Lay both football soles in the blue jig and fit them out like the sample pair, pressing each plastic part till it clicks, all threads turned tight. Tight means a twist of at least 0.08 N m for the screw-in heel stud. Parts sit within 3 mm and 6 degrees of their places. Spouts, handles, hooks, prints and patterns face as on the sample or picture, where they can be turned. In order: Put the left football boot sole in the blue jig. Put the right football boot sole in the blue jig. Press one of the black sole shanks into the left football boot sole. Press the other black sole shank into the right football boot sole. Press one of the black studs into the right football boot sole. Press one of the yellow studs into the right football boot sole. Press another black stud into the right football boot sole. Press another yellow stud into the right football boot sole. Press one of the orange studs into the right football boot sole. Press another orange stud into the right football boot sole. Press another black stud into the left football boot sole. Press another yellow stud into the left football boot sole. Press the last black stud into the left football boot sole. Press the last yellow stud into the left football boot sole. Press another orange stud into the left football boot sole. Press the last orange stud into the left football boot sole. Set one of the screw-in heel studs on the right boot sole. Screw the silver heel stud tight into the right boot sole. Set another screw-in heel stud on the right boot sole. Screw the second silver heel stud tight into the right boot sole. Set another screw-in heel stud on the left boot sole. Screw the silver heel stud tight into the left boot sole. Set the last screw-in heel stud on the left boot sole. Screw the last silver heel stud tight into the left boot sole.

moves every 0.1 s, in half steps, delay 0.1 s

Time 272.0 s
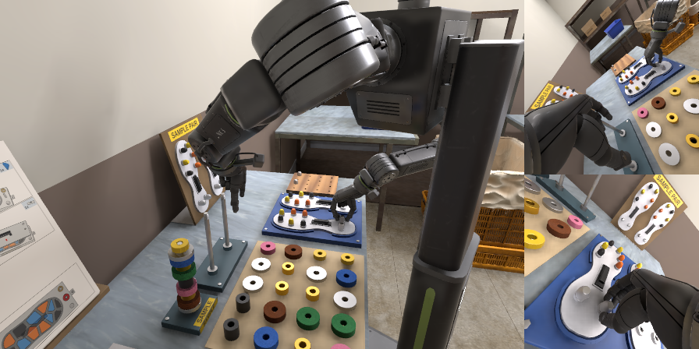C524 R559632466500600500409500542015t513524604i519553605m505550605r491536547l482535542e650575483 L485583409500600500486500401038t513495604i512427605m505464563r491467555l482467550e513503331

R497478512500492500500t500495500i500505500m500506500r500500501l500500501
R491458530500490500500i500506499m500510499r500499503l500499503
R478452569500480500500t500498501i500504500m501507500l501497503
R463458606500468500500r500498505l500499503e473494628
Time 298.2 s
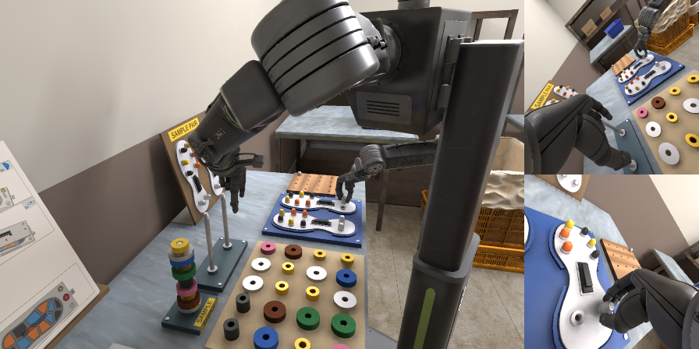C524 R568631497499600499458500591016t511523604i520551606m505553606r491536547l482535543e654572474 L485583408500600500486500401038t513495604i512427605m505464563r491467555l482467550e513503331

R503500503502402499500t500495500i500508499m500507499r500500502l500500501
R502500504500376500500t501497500i499509499r500499503l501498503e544452690
R501500502500364500500i499506500m500505500r501498504l501498504
R500498500500360500500t501500500i500502500m500501500r500499505l500499502
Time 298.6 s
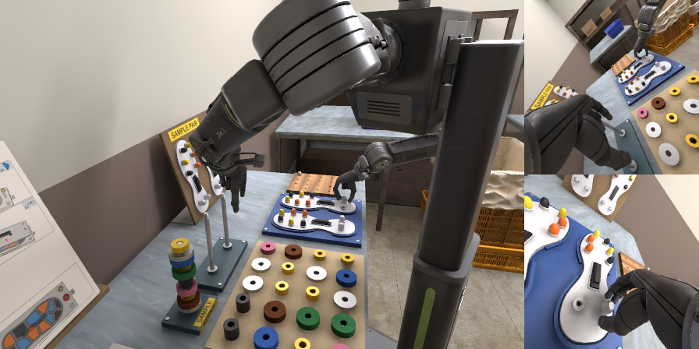C524 R568631497500600500420500560027t512519604i520559605m505559605r491535550l482534545e659569487 L485583408500600500486500401038t513495604i512427605m505464563r491467555l482467550e513503331

R503500501500364500500r500500503l500500501
R505500502498370501500i500499500r500501503l500500501
R507500506498380501500r500500502
R508498508498394501500l500500501
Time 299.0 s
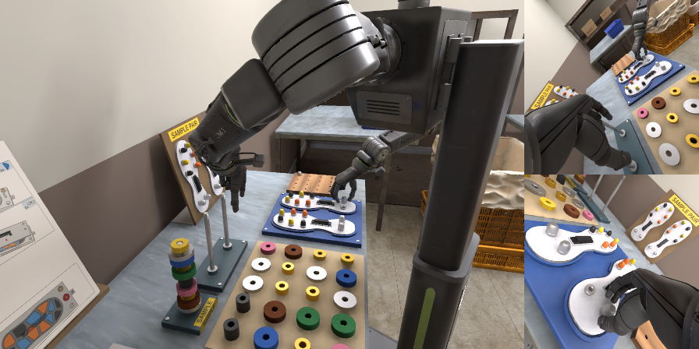C524 R567632496500600500401500489028t512519604i520559605m505559605r492534554l482533547e656558520 L485583409500600500486500401038t513495604i512427605m505464563r491467555l482467550e513503331

R508498508500406500500l500500501
R506498508500416500500r500500501l500500501
R505498507499422498500l500500501
R502498505499424498500l500500501
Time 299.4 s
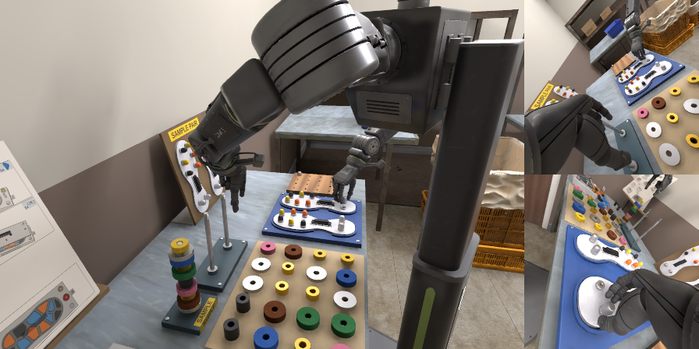C524 R568631497499600500416500446027t512519604i520559605m505559605r492534555l482533548e643549539 L485583409500600500486500401038t513495604i512427605m505464563r491467555l482467550e513503331

R502498504499424498500
R501498502500420500500l501500501
R500500500500410500500
R502500499500396500500
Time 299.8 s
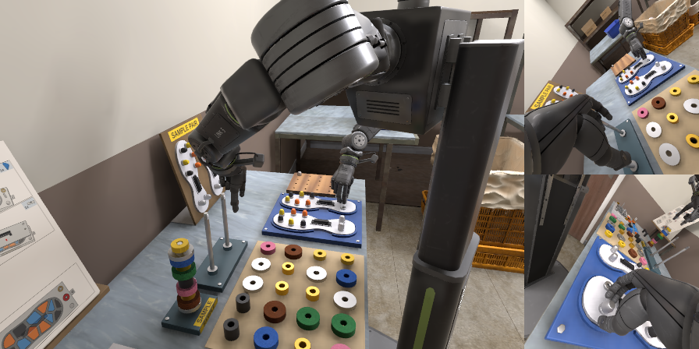C524 R568631497500600501445500416027t512519604i520559605m505559605r492534556l482533549e632545547 L485583409500600500486500401038t513495604i512427605m505464563r491467555l482467550e513503331

R501498497497382499500
R501498497497370499500
R499496498499362498500t500505500i500496500m500496500
R500496500500360500500
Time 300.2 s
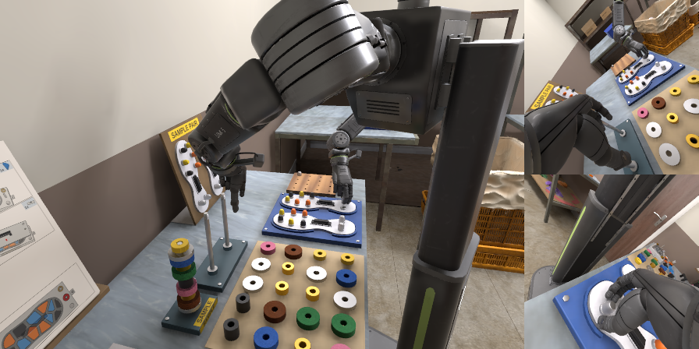C524 R568632497499600500512500401027t512519604i520559605m505559605r492534556l482533550e619546549 L485583409500600500486500401038t513495604i512427605m505464563r491467555l482467550e513503331

R501496502500382500500i500496500m500496500
R501498502501422497500t500504500i500495500m500496500
Rt500504500m500496500
Rt500504500i500495500m500496500
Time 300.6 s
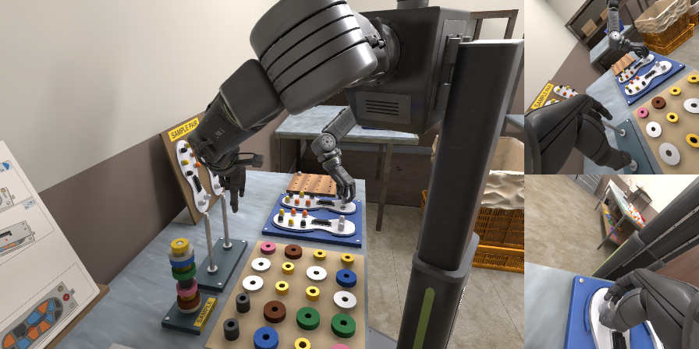C524 R568631497499600499563500422018t512524604i520554605m505554605r492534556l482533550e604548548 L484583409500600500486500401038t513495604i512427605m505464563r491467555l482467550e513503331

Rt500499500i500499500m500495500
Rt500505498i500498499m500498499
R502500499500508500500t501511496i499496498m500497498r500500497l500500498e502496504
R502502499501542502500t501512497e532494508
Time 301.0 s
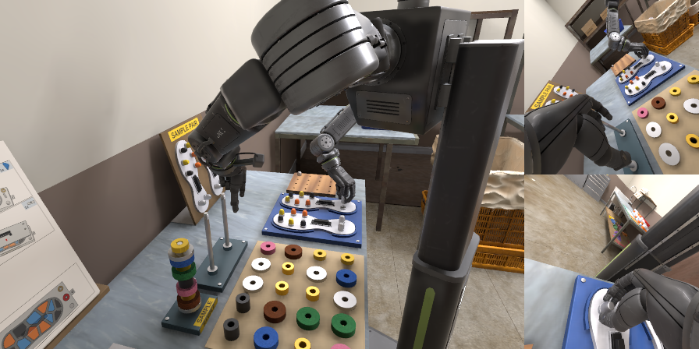C524 R568631497500600500568500427014t513525604i520552605m505552605r492534556l482533550e601549547 L485583409500600500486500401038t513495604i512427605m505464563r491467555l482467550e513503331

R502502499500584500500i499496499m500496498
R504502500498616501500i499495499r500500498l501500498
R504502500498630501500t501511497r500500498
R503502501498634501500t501512496i499494498m499495498r500500498l501500498e608482503
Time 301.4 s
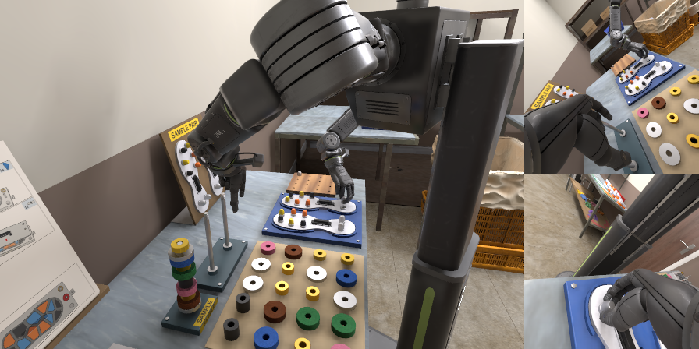C524 R568632497500600500530500405013t512526604i520551605m506552604r492534552l482533547e609548548 L485583409500600500486500401038t513495604i512427605m505464563r491467555l482467550e513503331

R503500501500632500500t502514495r500500498l500500498
R503500501498620501500r500500498
R502500499499606503500i499494498m500494498r500500498l500500498
R502500499499592503500r500500498
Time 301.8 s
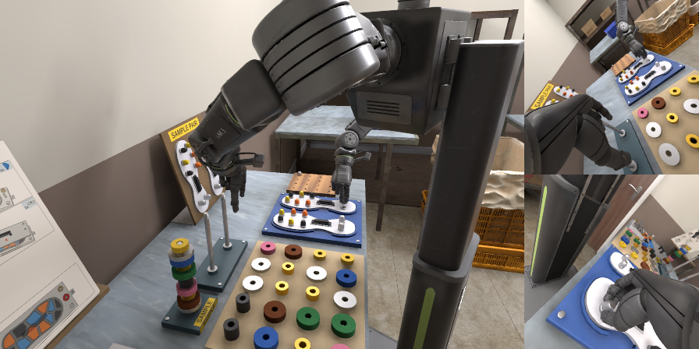C524 R568632497501600501469501405012t512527604i520551605m505552605r492534550l482533545e626545548 L485583409500600500486500401038t513495604i512427605m505464563r491467555l482467550e513503331

R502500499499582503500
R502500499499576503500
R502500499499574503500
R502500499498578501500
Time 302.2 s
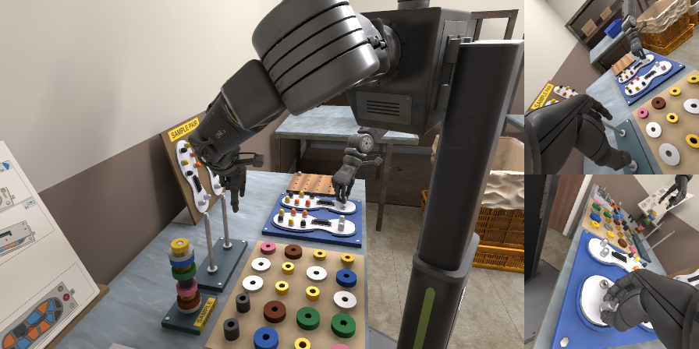C524 R568632497500600500428500430012t512527604i520551605m505552605r492534548l482533544e637546544 L485583409500600500486500401038t513495604i512427605m505464563r491467555l482467550e513503331

R500500500500580500500
R501500502501572502500
R501500502503560501500
R501500502503550501500
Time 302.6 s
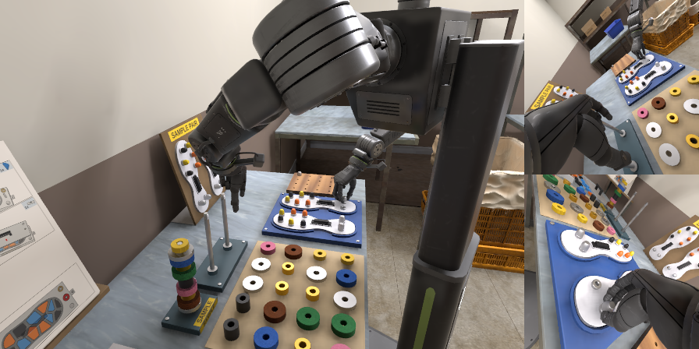C524 R568632497500600499406500465012t512527604i520551605m505552605r492534548l482533544e648552535 L485583409500600500486500401038t513495604i512427605m505464563r491467555l482467550e513503331

R501500502503546501500
R501500502500544500500
R503500501500546500500t504514496r500501499l500501500
R502500499500570500500
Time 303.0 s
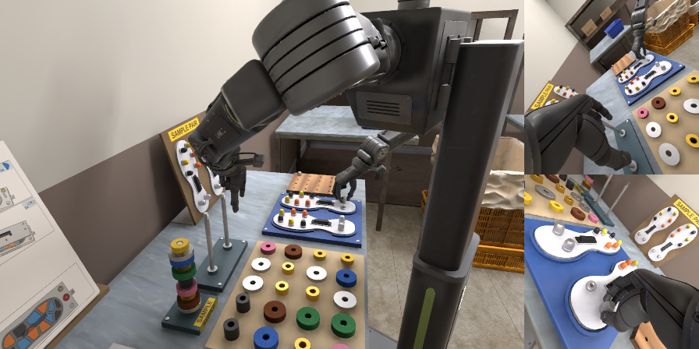C524 R568632497500600499400500494012t512527604i520551605m505552605r492534548l482533544e654556526 L485583409500600500486500401038t513495604i512427605m505464563r491467555l482467550e513503331

R502500499500600500500
R503500501502624499500
R503500503502636499500t502511497i499495499m500496498r500501500e504568291
R505500502502640499500t501504499i500499499m500499499
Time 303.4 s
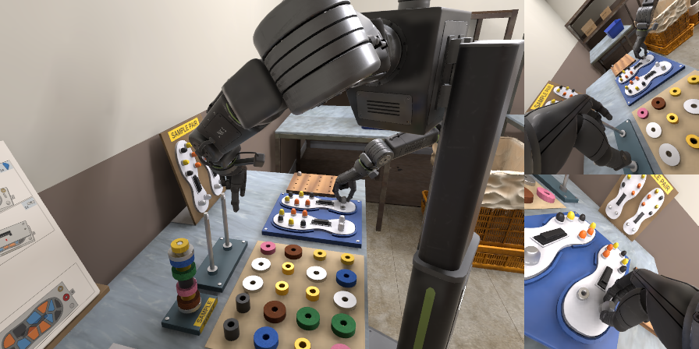C524 R568632497500600499407500536012t512527604i520551605m505551605r492535548l482534543e659564507 L485583409500600500486500401038t513495604i512427605m505464563r491467555l482467550e513503331

R504500500502634499500t500499500i500501500m500501500r500499500
R504500500502598499500t500498500i500501500m500501500r500499500e450530332
R504498500502550499500t500498500i500502500m500502500
R503498501502482499500t500498500i500502500m500502500
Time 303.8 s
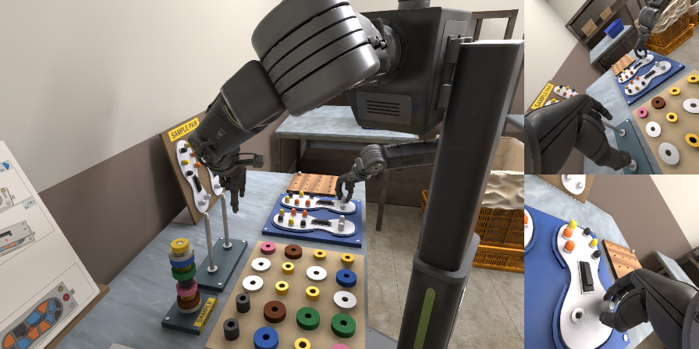C524 R568632497499600499456500590016t512525604i520553605m505553605r492534548l482534543e654572475 L485583408500600500486500401038t513495604i512427605m505464563r491467555l482467550e513503331

R503498501502428499500t500496500i500505500m500505500r500500501l500500501
R501500502500390500500t500496500i500505500l500500502
R501500502500374500500r500500504l500499502
R500500500500368500500l500499505
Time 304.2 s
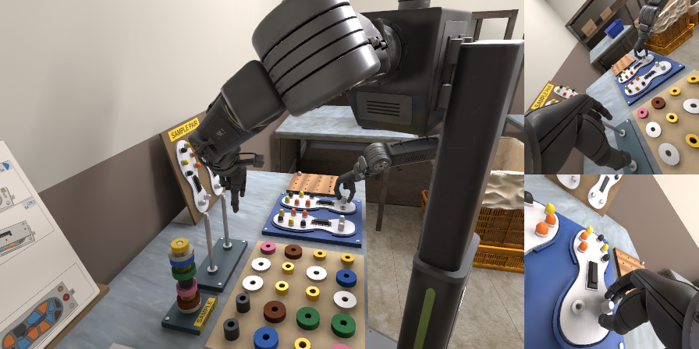C524 R568632497500600500427500569024t512521604i520558605m505558605r492534549l482534545e658570482 L485583408500600500486500401038t513495604i512427605m505464563r491467555l482467550e513503331

R502498499500366500500
R503500501498370501500t500499500m500501500r500500502
R506500504497376499500
R507500506497388499500r499500502l500500501
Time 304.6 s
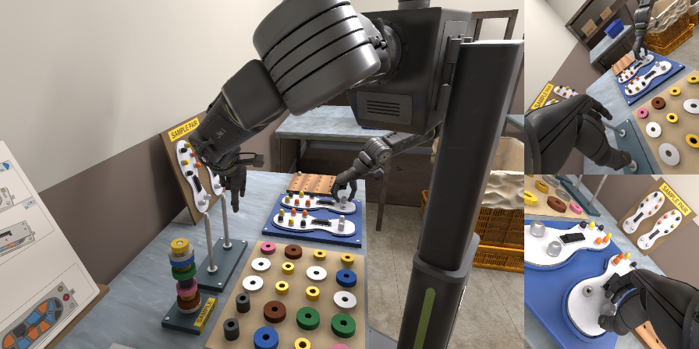C524 R567632496500600501401499512026t512520604i520559605m505559605r492534552l482533549e658561514 L485583409500600500486500401038t513495604i512427605m505464563r491467555l482467550e513503331

R508498508500398500500
R506498508500410500500r500500502
R505498507500418500500l501500500
R502498505500426500500
